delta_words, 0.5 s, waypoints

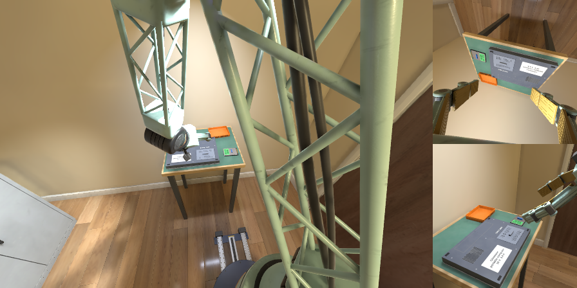R -124 497 565, 6 70 71, -97 21 -11, 149. Camera 738, 0 67 74, 100 0 0

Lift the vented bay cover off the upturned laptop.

R right 4 up 3 away 12 tipnear 2 cw 14 tipleft 14 close 83
